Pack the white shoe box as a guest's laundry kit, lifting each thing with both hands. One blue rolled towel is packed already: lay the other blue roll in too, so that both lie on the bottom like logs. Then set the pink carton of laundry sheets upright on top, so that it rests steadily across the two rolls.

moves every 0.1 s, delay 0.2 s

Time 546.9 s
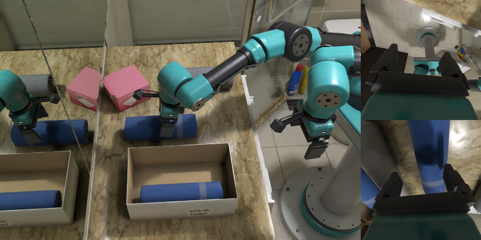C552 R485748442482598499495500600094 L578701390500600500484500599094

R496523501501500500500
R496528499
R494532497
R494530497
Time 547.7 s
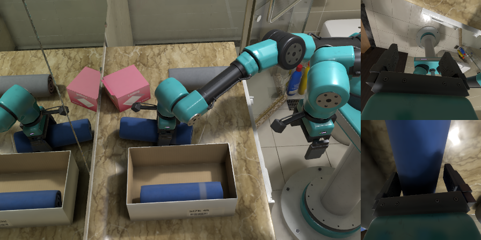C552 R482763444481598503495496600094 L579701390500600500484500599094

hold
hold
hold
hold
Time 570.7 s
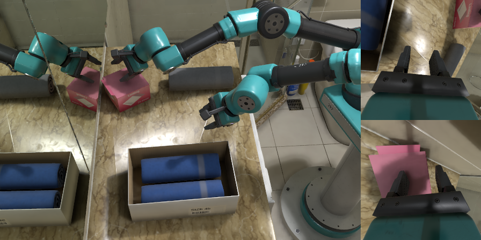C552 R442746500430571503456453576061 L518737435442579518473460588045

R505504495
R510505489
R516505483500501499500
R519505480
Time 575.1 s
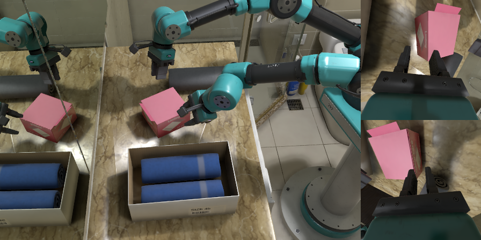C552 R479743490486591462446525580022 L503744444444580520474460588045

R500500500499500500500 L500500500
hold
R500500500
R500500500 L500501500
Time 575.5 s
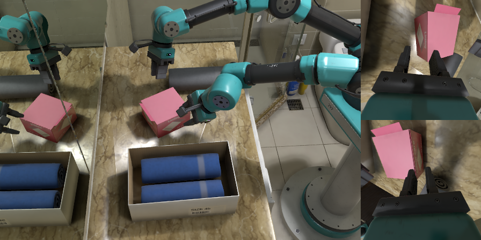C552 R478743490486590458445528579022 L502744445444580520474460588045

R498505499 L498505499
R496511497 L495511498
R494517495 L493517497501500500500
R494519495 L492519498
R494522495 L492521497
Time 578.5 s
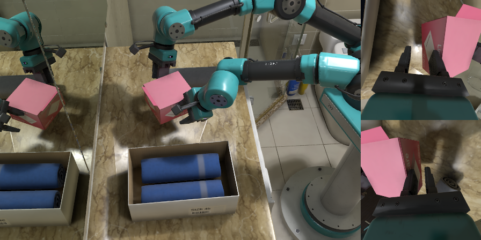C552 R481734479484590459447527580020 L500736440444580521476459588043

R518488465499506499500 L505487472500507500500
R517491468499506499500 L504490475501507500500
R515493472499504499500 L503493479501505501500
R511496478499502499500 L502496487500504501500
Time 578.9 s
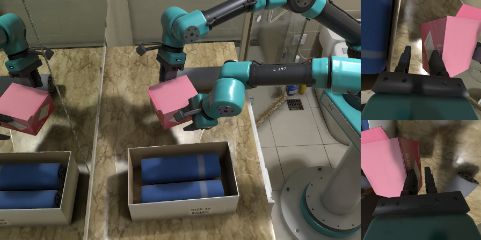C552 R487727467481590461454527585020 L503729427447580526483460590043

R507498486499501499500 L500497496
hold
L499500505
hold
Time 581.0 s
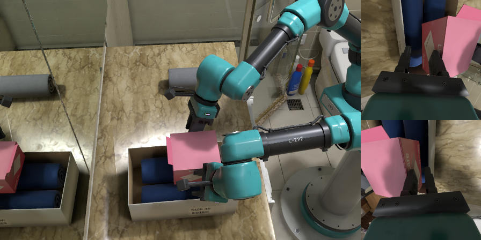C552 R507728417470590469481527595020 L511730373456580541511460591043

R500515494 L496515504
R501513495 L497513505
R501510495 L498509505
R501506495 L498505505
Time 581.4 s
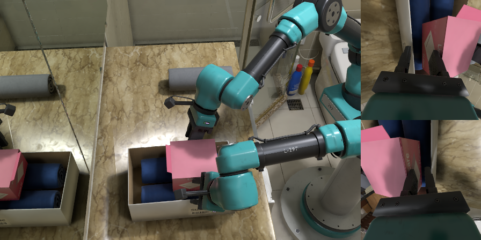C552 R507734415471590469482527595020 L510736371457580541512460591043

R501505495 L499504506
L499502506
hold
R502502495
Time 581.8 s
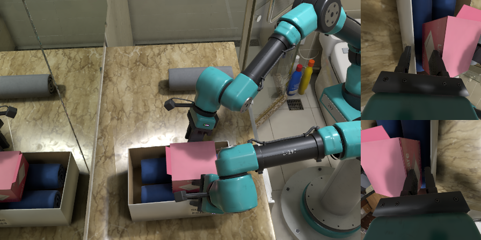C552 R506736415470590468482527594020 L510738371456580541512460591043

R502501495
R502500497 L499500504
R502498499 L499499502
R502496501 L500496500
R503494504 L502493497
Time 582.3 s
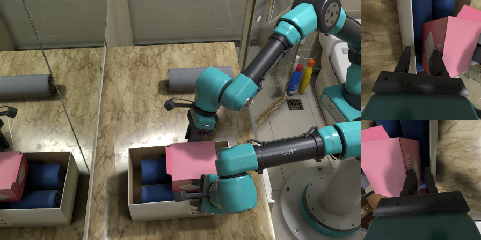C552 R506736415471590468482527594020 L510738371457580541512460591044

R506489506500500500500 L506488495
R509484507 L510484493
R514480508 L515479493
R518477510 L520478494
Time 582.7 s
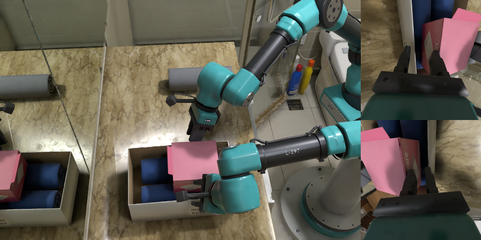C552 R508733417471590468482527594022 L511734370457580542512459591045

R524475513 L526475492
R527477515 L529477490
R530479516 L531479489
R530481516 L532481489
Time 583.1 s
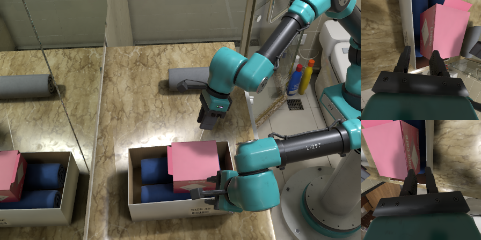C552 R517723422470590468482528594022 L521725366456580542512459590045

R525484514 L528484490
R520488511 L522488492
R511493506 L512493495
R504498503 L504497498
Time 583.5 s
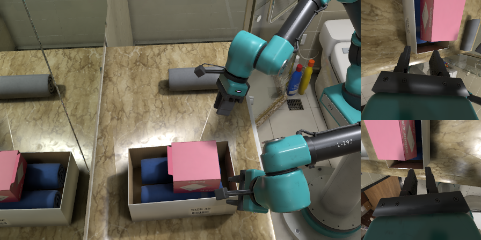C552 R529715428470590468482528594022 L533717362456580542512459590045

hold
R500500500
hold
hold
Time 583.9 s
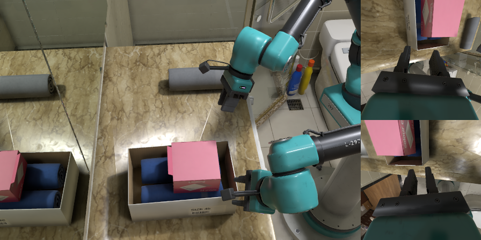C552 R531714429471590468482528594022 L536716361456580542512459590045

hold
hold
hold
hold
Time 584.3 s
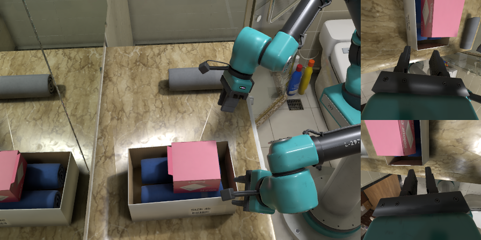C552 R531714429471590468482528594022 L536716361457580542512459590045

hold
hold
hold
hold
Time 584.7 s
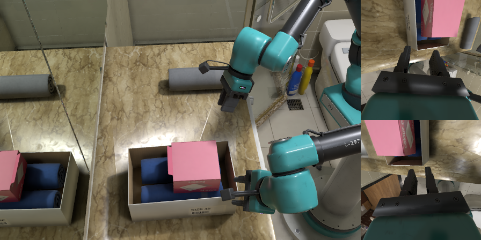C552 R531714429471590468482528594022 L536716361457580542512459590045

done
